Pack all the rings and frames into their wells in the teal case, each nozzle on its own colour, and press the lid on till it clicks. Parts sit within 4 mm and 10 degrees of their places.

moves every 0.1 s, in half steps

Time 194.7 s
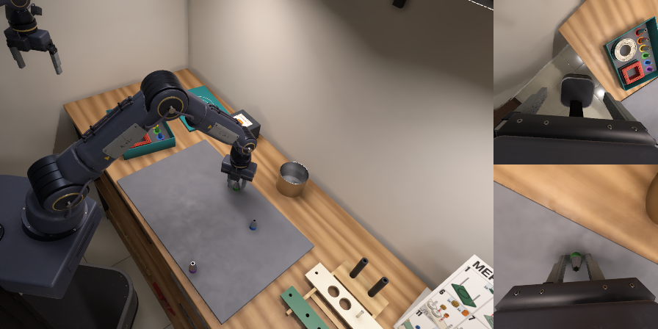C547 R516728432500600500595500469038e464615406 L349661485500600500599500490110e301589424

hold
hold
hold
R499498497500500500481
hold
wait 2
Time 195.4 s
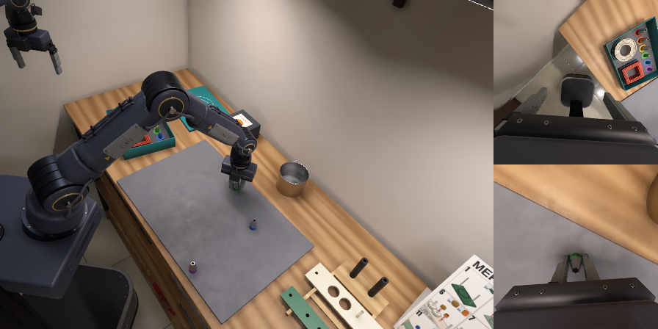C547 R516728432500600500595500469023e465616406 L349661485500600500599500490110e301589424

hold
hold
R496488498
R496474498
R498452499
R498430499
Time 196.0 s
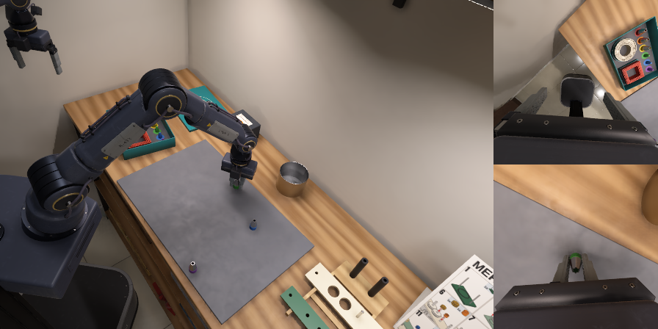C547 R516724432500600500595500469023e463613405 L349661485500600500599500490110e301589424

R488424508
R471432520
R447448539498498499500
R426466556
R412482567500496500500
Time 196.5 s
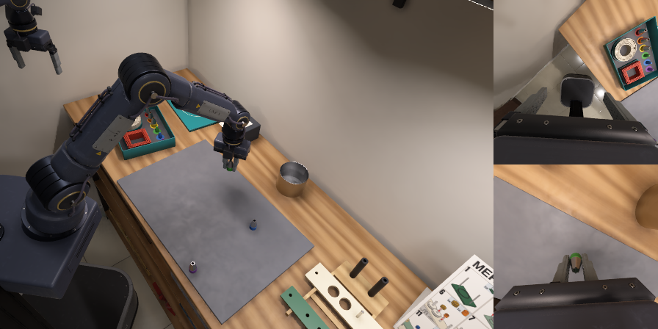C547 R507709440501600500595499469023e454603404 L349661485500600500599500490110e301589424

R408492570
R408496570500496500500
R408498570500494500500
R407498572
R410498571501496503500
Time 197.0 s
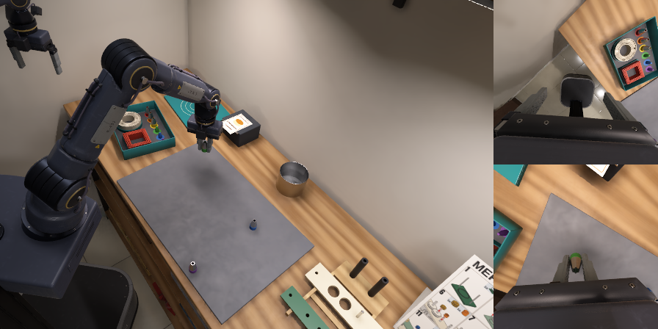C547 R483708459501600500596499473023e445600410 L349661485500600500599500490110e301589424

R408498570
R407498572500496500500
R408498570500496500500
R408498570500496500500
R408498570502496501500
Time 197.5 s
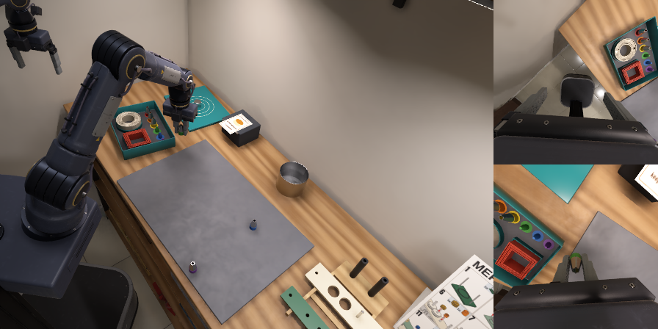C547 R460708478500600500597500476023e437601420 L349661485500600500599500490110e301589424

R411498569502496501500
R412502567500496500500
R414508566500496500500
R432518552501496498500
R449526538
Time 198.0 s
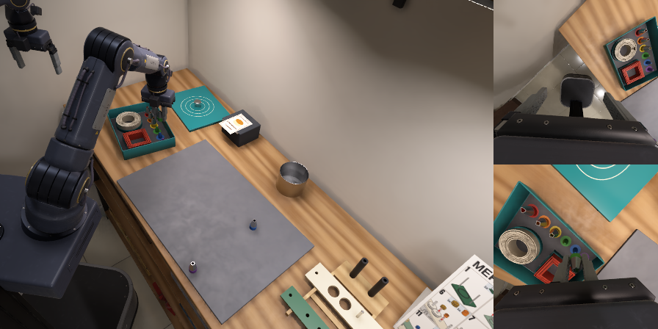C547 R439710495501600500598499480023e428607432 L349661485500600500599500490110e301589424

R465528523502498501500
R483526512
R495520502
R499512497
R499506497
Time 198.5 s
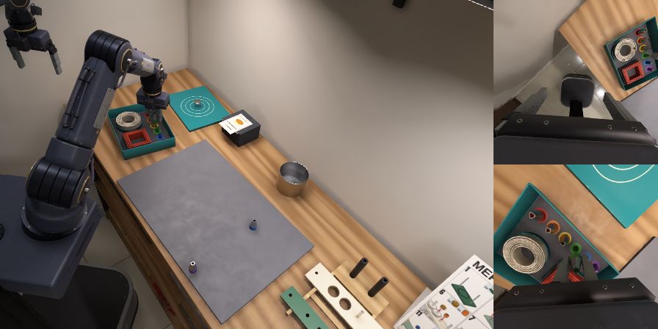C547 R434716499500600500598500481023e426610436 L349661485500600500599500490110e301589424

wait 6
R501498498
hold
hold
hold
R499512497
R497524497
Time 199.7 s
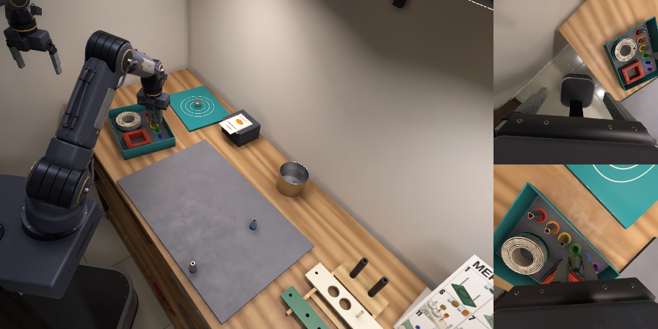C547 R434717499500600500598500481023e426611437 L349661485500600500599500490110e301589424

R497534497
R498534499
R499536497
R499534497501500498500
R499528497
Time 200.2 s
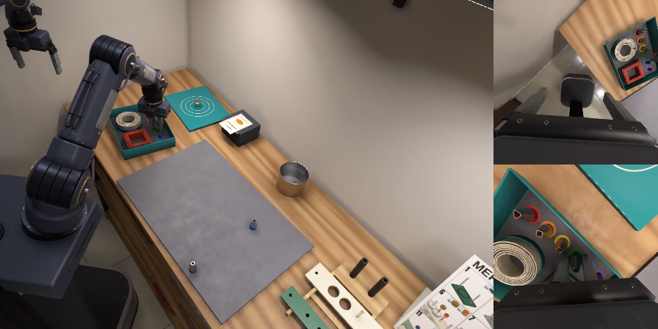C547 R434727499501600500598499481023e426616440 L349661485500600500599500490110e301589424

R500518500
hold
R499502497
hold
hold
R499498497500500500515
